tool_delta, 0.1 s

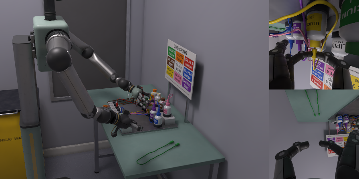R 44 766 1353, 75 47 47, -54 1 84, 24, tips 0 -22 129, 23 99 132, 0 20 131, -23 102 129. L 138 870 1883, 83 36 -42, 45 0 89, 6, tips 0 13 129, 23 -78 145, 0 -11 132, -23 -78 145. Base. Camera 993, 1 39 92, 100 -3 0

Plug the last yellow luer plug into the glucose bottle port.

R500501500500500500499t500500500i500504496m500500500r500499500 L508500497500501500494t500483488i500500500m500526479r500501500
